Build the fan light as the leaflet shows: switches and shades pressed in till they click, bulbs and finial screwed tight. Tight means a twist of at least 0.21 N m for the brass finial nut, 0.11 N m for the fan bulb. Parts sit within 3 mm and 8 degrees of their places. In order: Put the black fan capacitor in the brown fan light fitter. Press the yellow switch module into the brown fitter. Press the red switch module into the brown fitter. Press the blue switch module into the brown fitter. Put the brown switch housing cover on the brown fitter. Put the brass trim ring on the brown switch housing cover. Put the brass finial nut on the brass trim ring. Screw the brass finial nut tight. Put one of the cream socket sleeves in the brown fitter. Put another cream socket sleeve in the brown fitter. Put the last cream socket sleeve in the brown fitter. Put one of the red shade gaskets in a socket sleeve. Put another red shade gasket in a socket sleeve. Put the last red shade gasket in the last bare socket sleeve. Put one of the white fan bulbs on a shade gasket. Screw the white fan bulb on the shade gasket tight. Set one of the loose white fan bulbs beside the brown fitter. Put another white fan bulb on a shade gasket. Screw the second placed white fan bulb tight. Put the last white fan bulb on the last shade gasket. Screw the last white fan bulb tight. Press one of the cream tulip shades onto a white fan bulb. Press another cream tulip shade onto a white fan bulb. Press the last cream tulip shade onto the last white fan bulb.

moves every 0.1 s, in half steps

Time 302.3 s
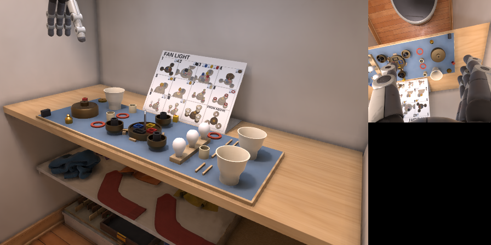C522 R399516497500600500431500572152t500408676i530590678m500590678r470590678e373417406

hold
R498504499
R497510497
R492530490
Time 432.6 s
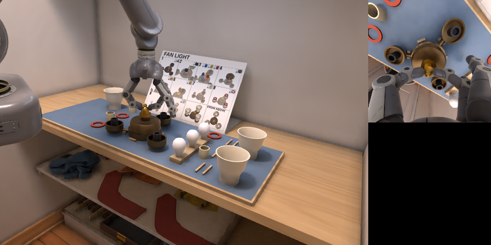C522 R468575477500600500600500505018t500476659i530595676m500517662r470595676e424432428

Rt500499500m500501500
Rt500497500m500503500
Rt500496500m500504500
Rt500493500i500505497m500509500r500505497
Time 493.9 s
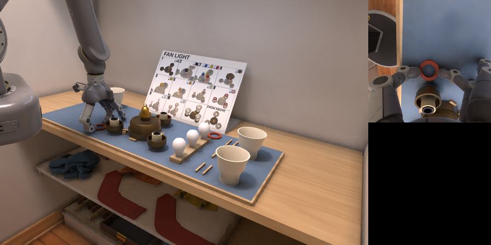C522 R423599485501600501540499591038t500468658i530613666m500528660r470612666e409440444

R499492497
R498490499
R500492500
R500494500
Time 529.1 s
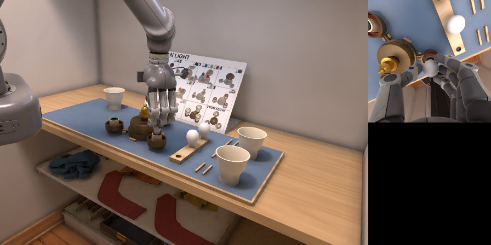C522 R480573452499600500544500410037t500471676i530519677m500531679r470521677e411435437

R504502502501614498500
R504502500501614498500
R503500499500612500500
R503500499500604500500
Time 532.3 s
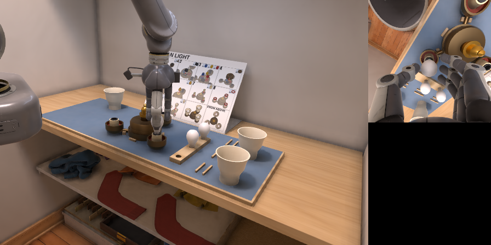C522 R481574452500600500488500599047t500464676i530533678m500535679r470534678e432427414

R501500498499396502500
R500500500499404502500
R500500500500442500500
R500500500500480500500
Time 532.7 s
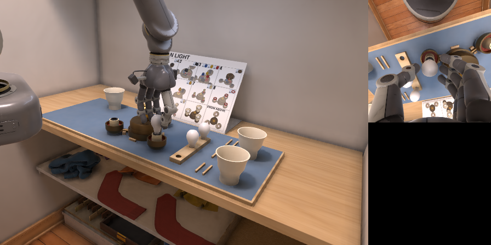C522 R481573452500600500436500577047t500464676i530533678m500535679r470534678e436427410

hold
hold
Rt500504500i500496500m500495499r500496500
Rt500505500i500495500m500494499
Rt500505500i500495500r500496500
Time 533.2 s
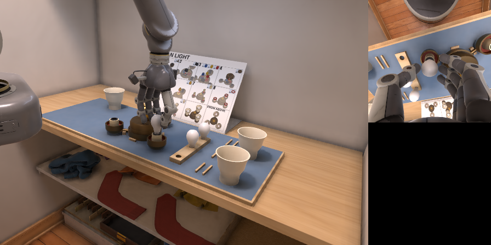C522 R481573452500600500436500577041t500467676i530531678m500531678r470531678e436427410

Rt500505500i500495500m500495500r500496500
Rt500500499i500495500m500501500r500496500
Rr500496500
Rt500504499i500500499m500498500r500501500
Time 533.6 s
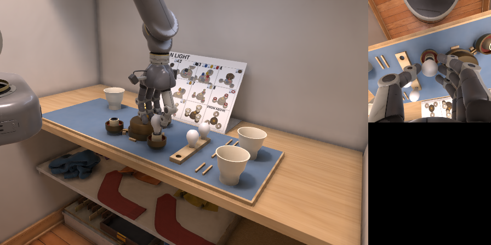C522 R481573452500600500436500577041t500467676i530525678m500531678r470526678e436427410

Rt500508498i500499499m500496499r500500499
Rt500511498i500498499m500494499r500498499
hold
R497500501500504500500m500494499
R498500499500528500500t500509498i500498500m500493499r500498500
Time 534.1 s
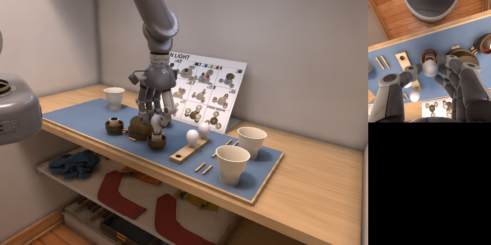C522 R481574451500600500437500578037t500470676i530523677m500531678r470525677e436427410

R498500499500556500500
R498500499500584500500m500492498
R496500498500604500500t500509498i500499500m500491498r500499500
R496500498500614500500e471502529
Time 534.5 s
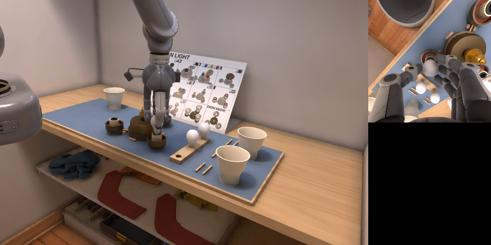C522 R481574451500600500492500600037t500471676i530522677m500531678r470523677e433427413

R496500500500616500500i500499500r500499500
R497500503500614500500m500490498
R497502503500614500500
R498500504500614500500
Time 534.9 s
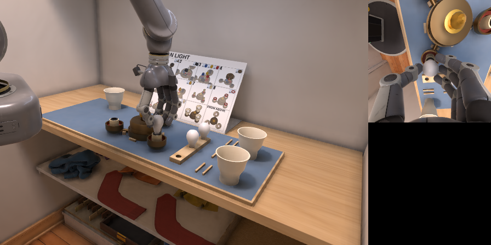C522 R480574451500600500572500569037t500472676i530521677m500532678r470523677e427427419

R497500505500614500500
R498502504500614500500
R500500504500614500500e466514540
R502500505498614499500
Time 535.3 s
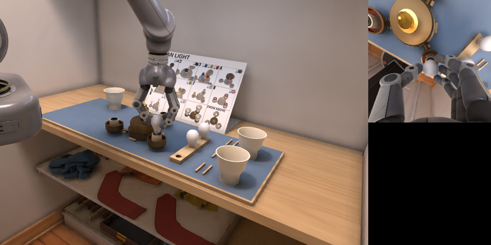C522 R480574451500600500600500499037t500472676i530521677m500532679r470523677e421430426

R502502505498614499500
R503502503500614500500
R503500503500614500500
R504502502500614500500
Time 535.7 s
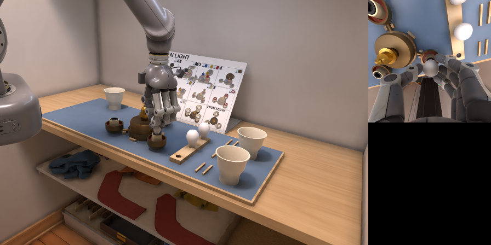C522 R480574452499600500553500415037t500472676i530521677m500532679r470523677e413434435

R504502502501614498500
R504500502501614498500
R504502500500612500500t500509498i500499500m500488498r500499500
R503502499500612500500
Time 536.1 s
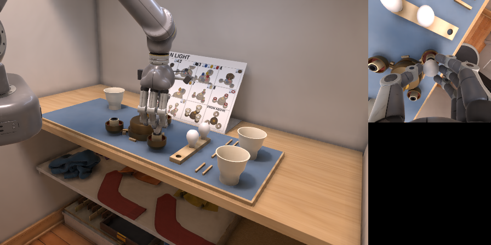C522 R481574452500600500468500405036t500472676i530521677m500532679r470522677e406441445

R503500499500606500500
R501502498500564500500
R501502498500520500500
Rt500507497m500489497
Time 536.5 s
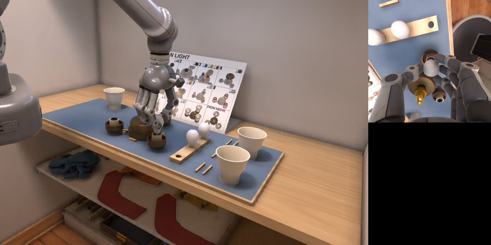C522 R481574452500600500426500433036t500473676i530520677m500532679r470522677e401447450

Rt500507498
Rt500505498m500492498
R500500500500498500500t500502500m500497500
R500500500500494500500t500499500i500501500m500501500r500501500
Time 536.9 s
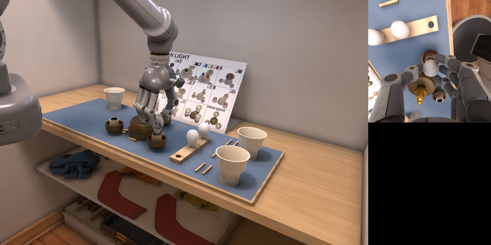C522 R481574452500600500426500432037t500472676i530520677m500533679r470522677e401447450

R500500500500480500500t500498500i500503500m500502500r500503500
R498502499500462500500t500497500i500504500m500503500r500504500
R497502497500432500500t500496500i500505500m500504500r500505500
R497500497500406500500t500493500i500510501m500505500r500509501
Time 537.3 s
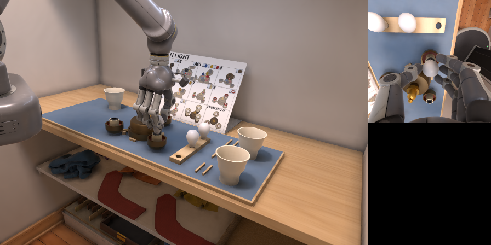C522 R481574452500600500451500413044t500469676i530524677m500536679r470525677e404443447

R498498499500396500500t500494500i500509501m500501499
R500498500500396500500i500507501m500497499r500506501
R500500500500396500500
R500500500500396500500i500502500
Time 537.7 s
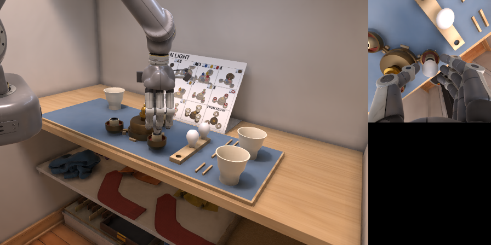C522 R480574452500600500520500402049t500464676i530532678m500536678r470533678e412435437

R500498500500396500500r500501500e528480469
R500498500500396500500i500501500m500499500
R500500500500396500500
R499500497500396500500t500501500
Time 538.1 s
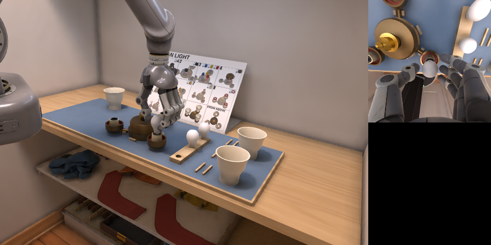C522 R480574452500600500585500447048t500463676i530534678m500535678r470534678e418431430

R499498497499396502500
R500500500499396502500
R502500501500398500500
R501500498500396500500
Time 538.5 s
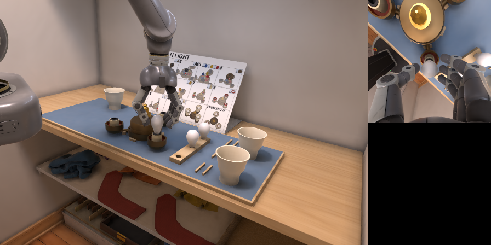C522 R481574452500600500593500536047t500464676i530534678m500534678r470534678e425429423

R499500497502396501500
R500500500500396500500
R502500501500396500500
R500498500499396502500e518498480
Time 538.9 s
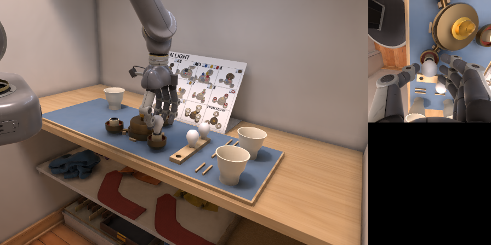C522 R480574452500600500538500593047t500464676i530534678m500534678r470534678e430427416

R501498498499396502500
R500500500500396500500
R500500500500396500500
R500500500500404500500
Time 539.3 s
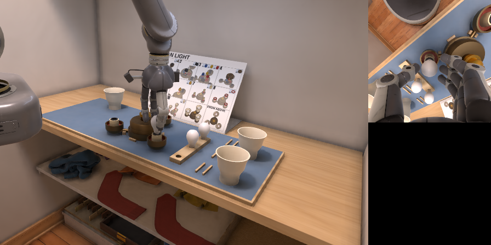C522 R480574452500600500459500591047t500464676i530534678m500534678r470534678e435427411

R502500501500442500500
R500500500500482500500
hold
hold
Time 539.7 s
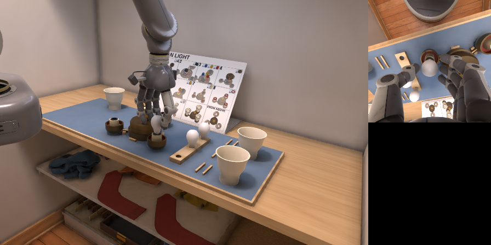C522 R481574452500600500436500577047t500464676i530534678m500534678r470534678e436427410

Rt500505500i500496500m500495500r500496500
Rt500506500i500490500m500489500r500490500
Rt500506500i500495500m500495500r500495500
Rt500506500i500495500m500499500r500495500
